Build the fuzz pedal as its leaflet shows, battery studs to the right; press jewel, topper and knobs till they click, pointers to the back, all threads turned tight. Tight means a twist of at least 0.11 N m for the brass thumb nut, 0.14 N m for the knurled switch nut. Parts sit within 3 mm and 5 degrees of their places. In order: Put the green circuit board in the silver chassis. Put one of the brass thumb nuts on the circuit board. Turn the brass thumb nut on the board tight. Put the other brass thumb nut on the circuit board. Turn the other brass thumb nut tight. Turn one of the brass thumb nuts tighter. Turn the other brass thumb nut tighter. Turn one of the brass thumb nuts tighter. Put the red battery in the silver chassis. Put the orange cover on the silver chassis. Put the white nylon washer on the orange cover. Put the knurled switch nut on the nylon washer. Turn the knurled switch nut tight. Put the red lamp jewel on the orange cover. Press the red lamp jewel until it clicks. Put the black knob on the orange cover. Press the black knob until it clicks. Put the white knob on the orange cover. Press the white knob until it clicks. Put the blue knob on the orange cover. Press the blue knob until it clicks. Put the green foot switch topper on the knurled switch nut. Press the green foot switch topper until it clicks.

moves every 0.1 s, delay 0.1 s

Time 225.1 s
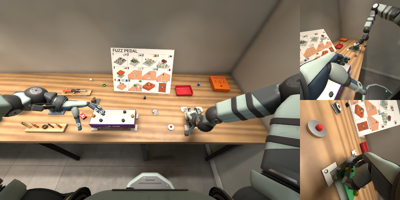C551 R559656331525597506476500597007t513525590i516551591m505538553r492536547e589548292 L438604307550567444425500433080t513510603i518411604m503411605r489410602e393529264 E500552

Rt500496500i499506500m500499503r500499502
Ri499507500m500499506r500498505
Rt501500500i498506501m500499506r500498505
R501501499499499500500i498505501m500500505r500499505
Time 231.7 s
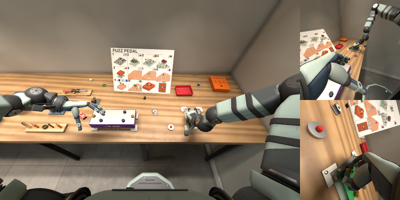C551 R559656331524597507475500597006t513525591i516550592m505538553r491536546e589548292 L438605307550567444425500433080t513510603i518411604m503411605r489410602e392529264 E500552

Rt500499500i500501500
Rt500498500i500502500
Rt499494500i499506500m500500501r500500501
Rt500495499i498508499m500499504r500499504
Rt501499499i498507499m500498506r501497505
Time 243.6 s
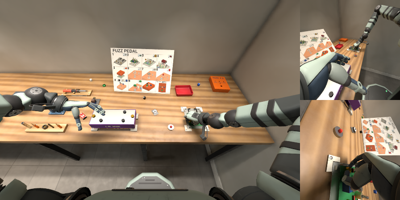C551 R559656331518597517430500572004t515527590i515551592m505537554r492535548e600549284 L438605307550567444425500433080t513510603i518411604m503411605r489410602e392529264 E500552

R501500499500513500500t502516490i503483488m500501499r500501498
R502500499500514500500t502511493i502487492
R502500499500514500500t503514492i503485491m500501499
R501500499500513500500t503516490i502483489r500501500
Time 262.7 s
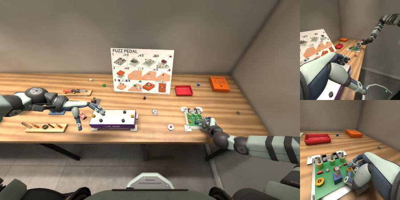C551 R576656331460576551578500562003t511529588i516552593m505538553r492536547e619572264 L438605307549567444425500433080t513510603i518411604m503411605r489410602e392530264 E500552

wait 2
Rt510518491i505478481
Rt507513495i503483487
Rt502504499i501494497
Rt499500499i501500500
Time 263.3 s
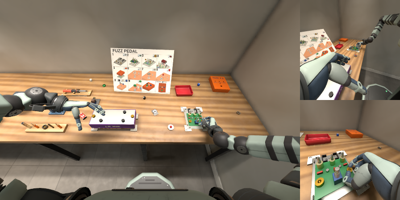C551 R576656331459576550578500563004t512528589i515551593m505538553r492536547e619572264 L438605307549567444425500433080t513510603i518411604m503411605r489410602e392530264 E500552

Ri500501500
Rt499499500i500501500
R500499499t500498500i500501500
Rt499496500i500503499
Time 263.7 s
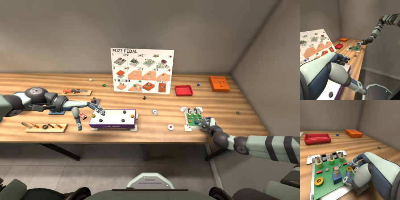C551 R576656331460576550578500562006t512527589i516553594m505538553r492536547e619572264 L438605307549567444425500433080t513510603i518411604m503411605r489410602e392530264 E500552

Rt499496500i500504499
Rt500498500
Rt502499501i499502500m500499504r500499504
Ri499500499m500498506r500498505
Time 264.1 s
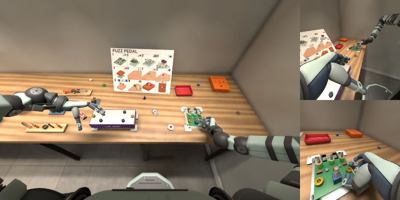C551 R576656331460576550578500562011t512523589i516557593m505537554r492536548e619572264 L438605307549567444425500433080t513510603i518411604m503411605r489410602e392530265 E500552

Rt502499501m500499506r500498506
Rm500500505r500499504
Ri499500500r500499503
Rm500500502r500500502
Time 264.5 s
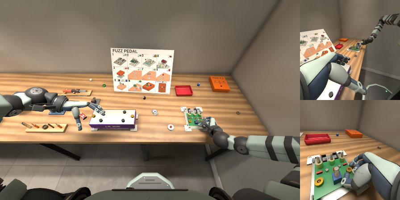C551 R576656331460576550578500562012t514522590i514557592m505536561r492534554e619572264 L438605307549567444425500433080t513510603i518411604m503411605r489410602e392530264 E500552

hold
Rm500500501 Li499500500m500507500r500502500
Li497500500m500525495r500521501
Li496500500m501544478r501546487
Li496500500m502542461r502549465
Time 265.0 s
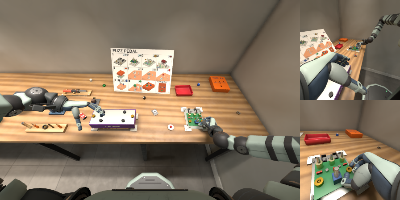C551 R576656331460576550578500562012t514522590i514557592m505536562r492534555e619572264 L438605307549567444425500433068t513510603i514411604m504448592r490446596e392530264 E500552

Lm501525465r502532455
hold
Lm500502493
Lr500500496
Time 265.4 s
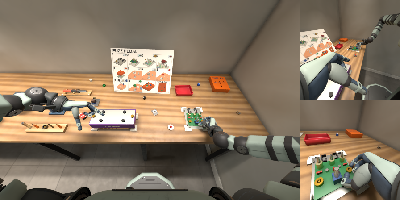C551 R576656331460576550578500562012t514522590i514557592m505536562r492534555e619572264 L438605307549567444425500433060t513511603i513412604m505463564r492467557e392530264 E500552

R500499499 L499500499500499500500t500498501i500502501m500500499
R501497498 L496502501501496501500t500495501i500506501
R501495498500501499500 L493505502502493502500t500492501i500505501
R501492498 L489508504502489502500t500490501i500505500
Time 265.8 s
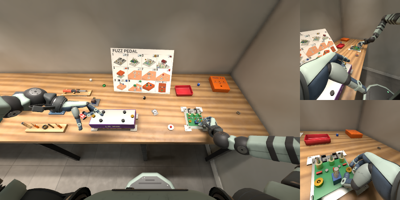C551 R576655331461577551579500562012t514522590i514557592m505536562r492534555e619571263 L436606308552569450431500428052t513505604i513418605m505463563r492466556e392529263 E500552

R500487499 L486510506502485503500i500505500
R499479498500499500500 L484511506503483504500t500488503i500516502m500500498r500500498
R499473497501497501500 L484511507503483504500t500507499i500501500m500500499r500500499
R498473494501490501500 L484512507502483504500t500507498i500498499
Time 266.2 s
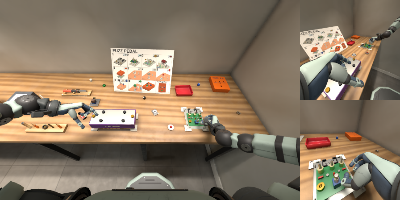C551 R576645330458576550576500565012t514522590i514557592m505536562r492534555e622570254 L429612312559573467451500413043t513500606i513426606m505463562r492466555e391529260 E500552

R496476491500484501500 L484512507502483504500t500504498m500500501r500500501e501498499
R493478491501482501500 L485511507502483505500e506496504
R493479491501481502500 L485512507501482505500t500498499i500499500e508495507
R495480491500481501500 L484512508501482505500t500488501i501513501m500500499r500500499e507496508
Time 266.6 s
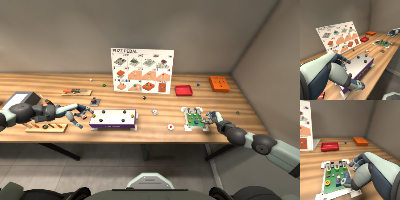C551 R573636327447575539559499581012t514522590i514557592m505536562r492534555e623586231 L423616316561578482473500404045t513501605i513423605m505463562r492466556e392527261 E500552

R495481491500481501500 L484512508501483505500t500498500i500499500m501500500r500499500e504498506
R494482490500482501500 L485512508501483505500i500497500m500500501r500499500
R494482490501482502500 L485512507500483505500m500500501r500500501
R494482491501481502500 L484512507500483505500
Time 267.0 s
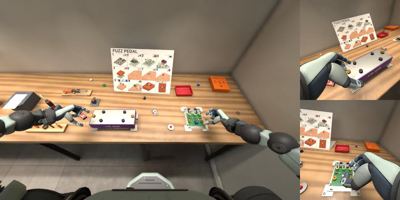C551 R570628323437574523534500594012t514522590i514557592m505536562r492534555e622590225 L416622321557582499499500400042t513498605i513423606m505463563r492466556e393527262 E500552

R494483491500481501500 L485512508499483505500
R494482492500481501500 L485512508499482504500
R494482492500482502500 L485512508499483505500
R493482491500482502500 L485512508499483505500
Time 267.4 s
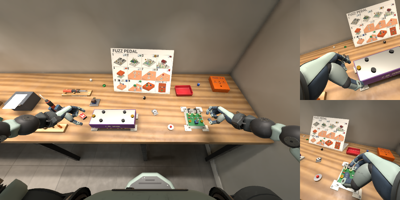C551 R567621319431572505507500600012t514522590i514557592m505536562r492534555e623587227 L409627325550586512525500403043t513499605i513423606m505463563r492466556e394528264 E500552

R493482491500481502500 L485512508499483505500
R493483491500481501500 L485513508498483505500
R493482491500481501500 L485514509497482504500
R493483492499482502500 L485515509497482504500
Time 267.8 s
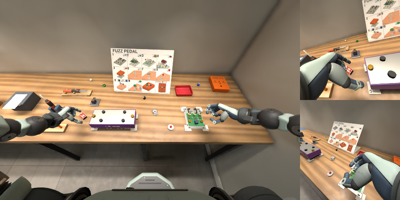C551 R564612314432571482475500597012t514522590i514557592m505536562r492534555e624582232 L401634330538590523552500415043t513499605i513423606m505463563r492466556e396529270 E500552

R493485491499482502500 L484515508497483504500
R493487491499481501500 L484516508497483504500
R493488491499481501500 L485516508497483504500
R492489491499482501500 L487514507497484504500
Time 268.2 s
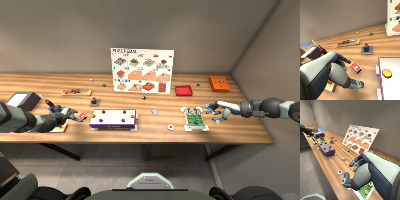C551 R561607310437569465451500587012t514522590i514557592m505536562r492534555e624573240 L395641334528592527570500428043t513499605i513423606m505463563r492466556e401532279 E500552

R492490491499482501500 L488512506497487503500
R493492491499483501500 L491509504498490502500
R494493492500486501500 L494506502499493501500
R495494494500490501500 L497502500
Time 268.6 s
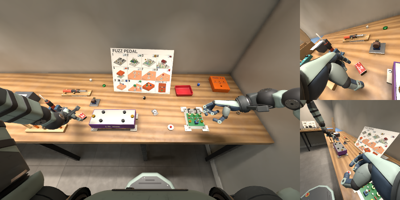C551 R559604306447568450432500573012t514522590i514557592m505536562r492534555e623566247 L391645336521594528580500440043t513499605i513423606m505463563r492466556e405535285 E500552

R497496495500493501500
R498498497
R499499498500499500500
hold
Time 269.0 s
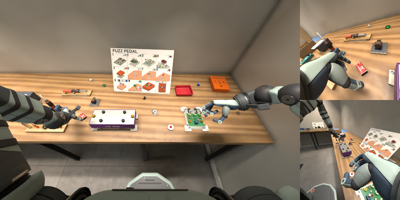C551 R558603305450568446427500568012t514522590i514557592m505536562r492534555e622564250 L391645337520594528580500441043t513499605i513423606m505463563r492466556e405535285 E500552

hold
L497506506499501500500t500498500
L495512513499502500500t500496500i500503500m500500499r500500499
R500500500 L496516515499502500500t501480499i501519499m500500498r500500498
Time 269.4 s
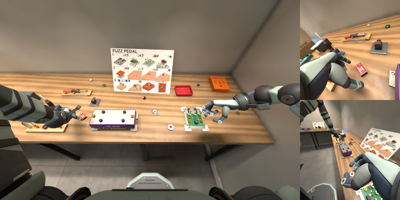C551 R558603305450568446427500568012t514522590i514557592m505536562r492534555e622564250 L390647340521594527580500439041t513497605i513424606m505463563r492466556e405538287 E500552

L498517513t499500500i500501500m500500499r500500499
L500516507m500500501
L501513503t499509500m500500501r500500501
L501507500
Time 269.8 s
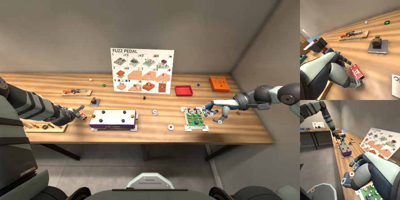C551 R558603305450567446427500568012t514522590i514557592m505536562r492534555e622564250 L390655344521594526579499439038t512496605i513426606m505463562r492466555e405545291 E500552

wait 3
Lt501497500i500501500
Lt501496500i500503500
Lt500496500
Lt500496500i500503500
Li500503500
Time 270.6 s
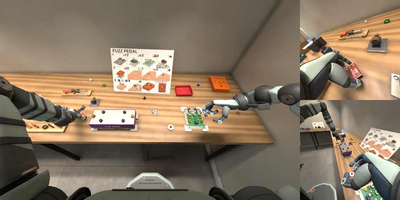C551 R558603305450567446427500568012t514522590i514557592m505536562r492534555e622564250 L390655344521594526579500439033t513492605i513428606m505463562r492466555e405545292 E500552

Lt500497500
Lt500497500i500503500
Lt500496500i500503500
Lt500496500i500504500
Lt500496500i500504500
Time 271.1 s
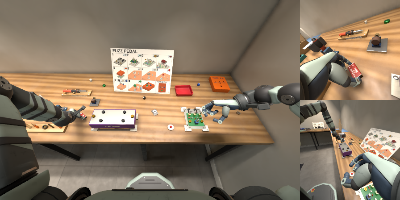C551 R558603305450567446427500568012t514522590i514557592m505536562r492534555e622564250 L390655344521594526579500439028t513488605i513432606m505463562r492466555e406545292 E500552

Lt500501500i500500499
Lt500492499i500508499m500500499r500500499
Lt501483497i501517497m500500497r500500497
Lt501477495i502522495
Lm500500497
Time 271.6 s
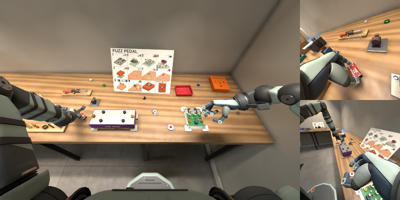C551 R558603305450567446427500568012t514522590i514557592m505536562r492534555e622564250 L390655344521594526579500439025t513486604i512434605m505463560r492466554e406545292 E500552

Lt502476494i503523494m500500497r500500498
Lr500500498
Lm500500497r500500498
hold
